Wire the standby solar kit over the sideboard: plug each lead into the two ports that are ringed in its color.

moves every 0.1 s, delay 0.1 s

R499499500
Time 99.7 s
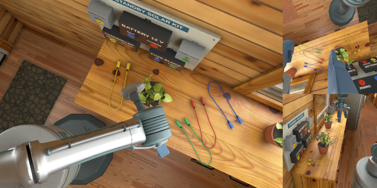C582 R507697250500600500453500588090e420601225

B501498500
B505492500
B511484500
B517476500
B523469500
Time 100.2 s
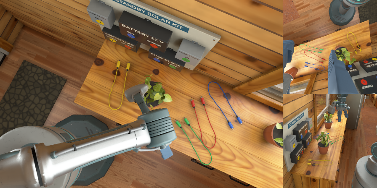C582 R511697248501600500453501588090e424602223

B527462500
B531456501
B535450501
B538446500
B540443500
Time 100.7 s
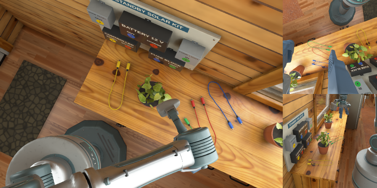C582 R535697236500600500453500588090e446602212

B541441500
B542441501
B541441500
B540443500
B539445500
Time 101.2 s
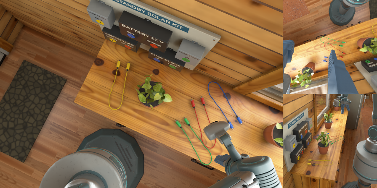C582 R568698220500600500453500588090e479602196

B536449501
B532454501
B528460500
B524466500
B519473500
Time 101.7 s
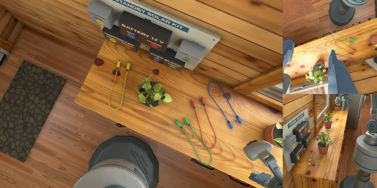C582 R595698207500600500453500588090e506601182

B513481500
B507490500
hold
hold
hold
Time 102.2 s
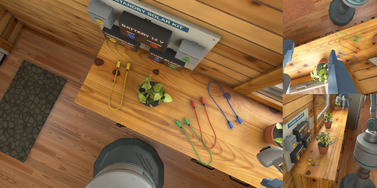C582 R602697203500600500453500588090e516601177

hold
hold
R499501500
R498506500e501509501
R498513500e501516501
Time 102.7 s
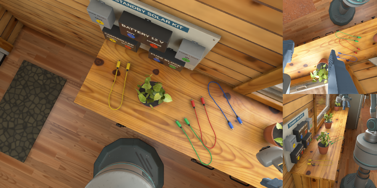C582 R602698203500600500453500588090e516602177

R498520500e502522501
R499523500e503522501
R499525500e503523501
R499524500e503523501
R499522500e502523501
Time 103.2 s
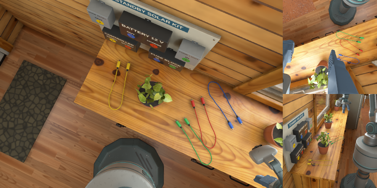C582 R602710203500600500453500588090e516611178

R498521500e502523501
R499520500e501523501
R499521500e502523501
R499519500e501522500
R499519500e501522500
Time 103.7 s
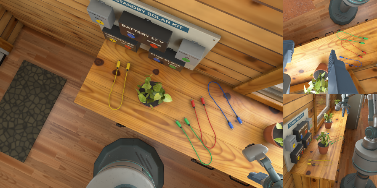C582 R602722203500600500453500588090e517623178

R499521500e502522501
R499521500e502522501
R499519500e501522500
R498519500e501522500
R498520499e501522500
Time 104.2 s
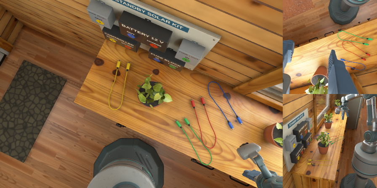C582 R602732203500600500453500588090e517634178

R499520500e502522500
R499516500e501522500
R499510500e500518500
hold
hold
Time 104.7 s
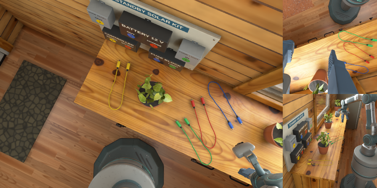C582 R602741203500600500453500588090e516645177

hold
hold
R499500500
R499500501500501500460
R499502504498507499460
R500504509496514497460
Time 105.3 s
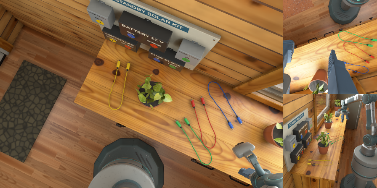C582 R602741203500600500453500588090e516645177

R500505512494520495460
R501505512494524493474
R501505511494526492500
R501504511495527491500
R501504510496527489500
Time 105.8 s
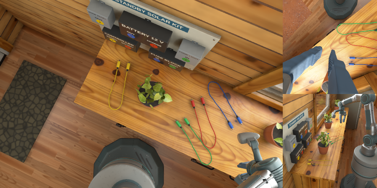C582 R603744209507599489488512599024e516646182

R501504509497527488500
R500504509498527488500
R501503510500527487500
R501503510501526486500
R501503509501526486500
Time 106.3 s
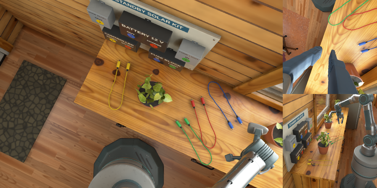C582 R604746214519596478538514591024e516646186

R501504510503526485500
R501504511504525485500
R501504511505524484500
R502505513506524484500
R502507518507522485500
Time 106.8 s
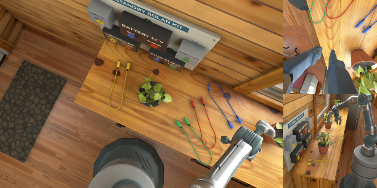C582 R605749220532590471576494565024e515647190

R502510525506518487500
R502516535504510492500
R502520544
R503524548
R503525547500500500500
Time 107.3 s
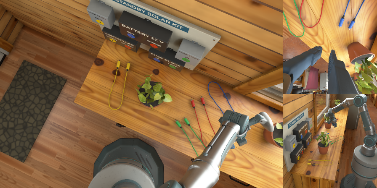C582 R606756235540586469587475543024e519652201

R503528543
R503529537
R504529522
R504524507
R502514499
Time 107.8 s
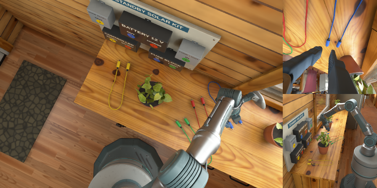C582 R609771256540586468587476543024e528665217

hold
hold
hold
R500499498
hold
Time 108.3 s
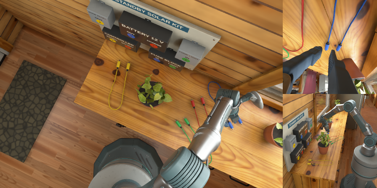C582 R609775256540586469587475543024e529666218

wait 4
R499497498
hold
hold
hold
R502505496
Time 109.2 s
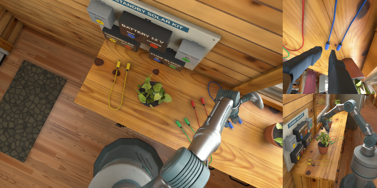C582 R609774255540586469587475543024e529666218

R505511493
R507516492500501500500
R507517493
R505517495
R504515496
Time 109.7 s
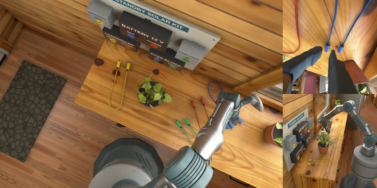C582 R612781253540586469587475542024e532669219

R503511498
R503508499
R501503499
hold
hold
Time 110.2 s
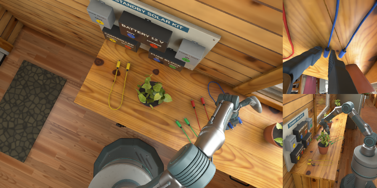C582 R614786252540586468587475542024e535672220

hold
hold
R500501498
R501502497
hold
hold
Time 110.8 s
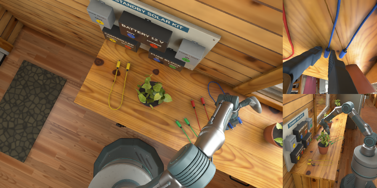C582 R614787252540586469587475542024e535672220

hold
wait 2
R500502498500500499494
R499503497
hold
hold
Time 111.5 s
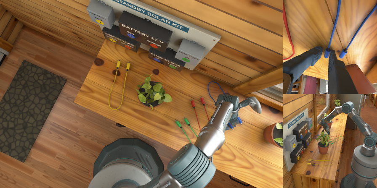C582 R613787252539586469587475542018e535672220

hold
hold
R501501499500500500482
hold
hold
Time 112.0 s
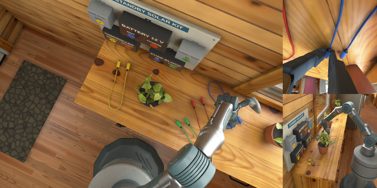C582 R613787252540586469587475542012e535672220

hold
hold
hold
R500489499501499499500
R499474501502498499500
R493456507505495497500
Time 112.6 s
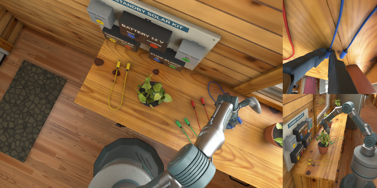C582 R613786252540586469587475543012e534671220

R487447514508491494500
R482440522512487491500
R479438527515484490500
R477437529516482490500
R475438530516482490500
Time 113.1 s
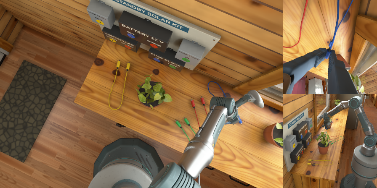C582 R607760261554584492574457552011e518654207

R473440532516482489500
R469442533516483490500
R464446533512485491500
R459450532508488492500
R453458532502491494500
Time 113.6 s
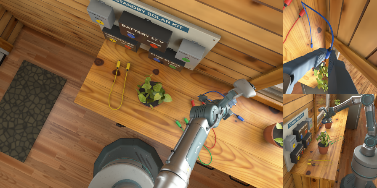C582 R592730278565569530547431556011e499643190

R448464532499494495500
R443472531497495495500
R440477530497495495500
R438484529497495495500
R438487529497495495500
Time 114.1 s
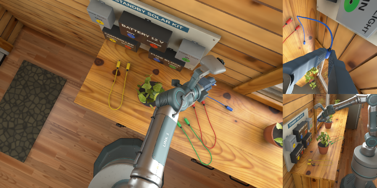C582 R565712295568563538532428561011e489641186

R437490529495494495500
R437490529493493495500
R437490528487491494500
R437491527480489492500
R436491526475487491500
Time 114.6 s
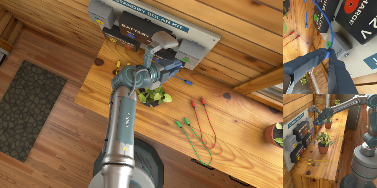C582 R532707310570560538517434573011e483642195

R436491524474486490500
R435491520473486490500
R433492515473486490500
R432494507474486490500
R432495498474486490500
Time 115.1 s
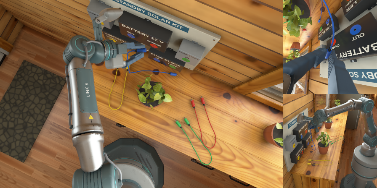C582 R499703323573563525489475596011e471651214

R433497487473486490500
R436502479473486491500
R447517476473487491500
R462534479473487490500
R490551491473487490500
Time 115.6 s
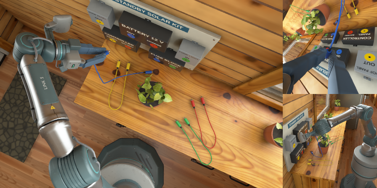C582 R465704317578560515464525590011e455659222

R515559503473487490500
R533560512473487491500
R538557515474486491500
R540554515474486491500
R540553514474486491500
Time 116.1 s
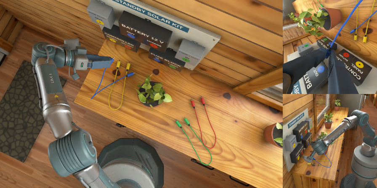C582 R471733319586550507455569556011e452668233

R540550513476487492500
R538544511480489493500
R534532507488493495500
R527520503494496498500
R515508500
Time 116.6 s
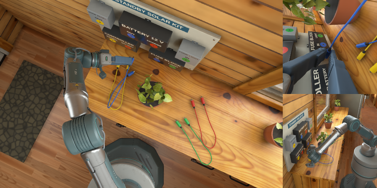C582 R491758326591541507458589516011e456680245

R505501499500500500500
hold
hold
hold
hold
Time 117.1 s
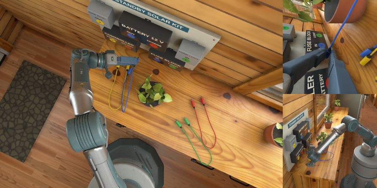C582 R495760326591541507459590514011e458680246

hold
hold
hold
hold
hold
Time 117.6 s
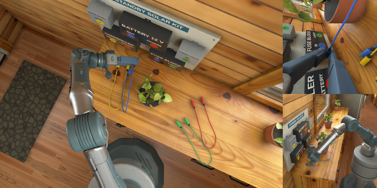C582 R495760326591541507459590514011e458680246

hold
hold
hold
R507499496
R514500494
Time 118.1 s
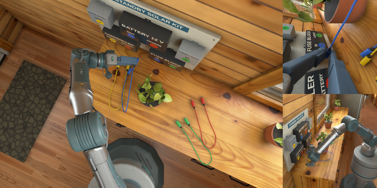C582 R495760326591541507459590514011e458680246

R521500492
R524501491499501501500
R526501491
R526501491
R524501492
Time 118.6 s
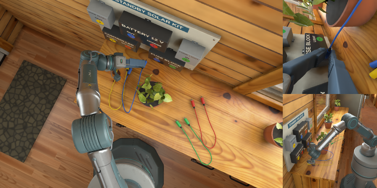C582 R506761323591542506458590514011e464677245

R521500494
R515499498
R510499501
hold
R502499500
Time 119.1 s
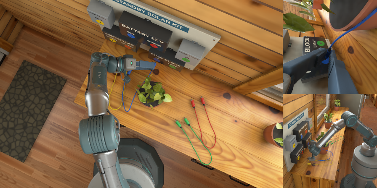C582 R516762321591542506458590514011e469675244

R500498499
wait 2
R499499500
R500500501
R501500503
R502499504
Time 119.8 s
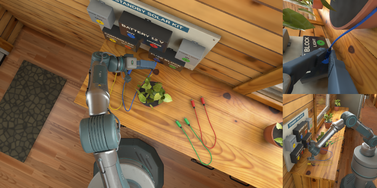C582 R516762322591542506458590514011e469676245

R502498505
R503498505
R503498506
R504499507
R504499508
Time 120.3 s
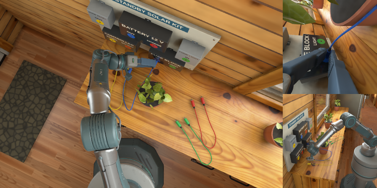C582 R517762324591542505458590514011e469678246

R504499509
hold
R503499505
hold
hold
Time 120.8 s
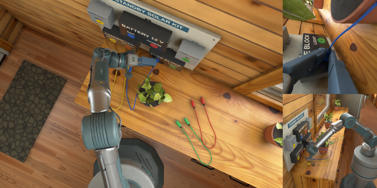C582 R517762325591542504458590514011e469679247

R503499506
hold
hold
hold
R501499502
R500499498
